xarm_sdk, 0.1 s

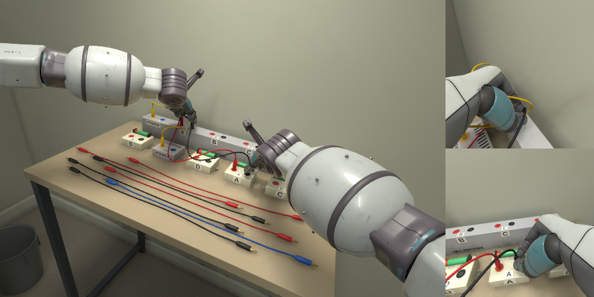R 918 -174 65, 23 55 -80, 93 -37 2, 0, tips 21 50 153, 25 74 155, 9 56 78. L 1040 115 115, 56 -27 -78, -37 -93 5, 0, tips 22 -44 153, 25 -67 155, 9 -56 79. Base. Camera 260 -314 483, 83 30 -48, 40 -91 11
right.set_servo_cartesian([918.1, -174.1, 64.6, 178.8, -36.4, 68.9])
right.set_gripper_position(0)
right.move_thumb(21.1, 49.7, 152.8)
right.move_index(25.1, 74.2, 154.9)
right.move_middle(9.0, 55.8, 78.2)
left.set_servo_cartesian([1039.6, 114.9, 115.2, 176.0, -38.6, -19.5])
left.set_gripper_position(0)
left.move_thumb(21.7, -43.6, 153.2)
left.move_index(24.7, -66.8, 155.1)
left.move_middle(8.8, -55.5, 79.3)
base.move(0.0, 0.0, 0.0)

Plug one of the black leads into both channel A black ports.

right.set_servo_cartesian([920.1, -172.3, 61.2, 179.1, -36.3, 68.9])
right.set_gripper_position(3)
right.move_thumb(24.6, 64.1, 147.7)
right.move_index(26.4, 57.1, 148.6)
right.move_middle(9.0, 55.9, 78.1)
left.set_servo_cartesian([1043.4, 115.0, 90.0, 175.9, -37.5, -19.5])
left.set_gripper_position(2)
left.move_thumb(24.8, -71.6, 142.0)
left.move_index(30.6, -39.0, 142.2)
left.move_middle(8.8, -55.1, 79.5)
base.move(-0.2, -0.1, 0.0)
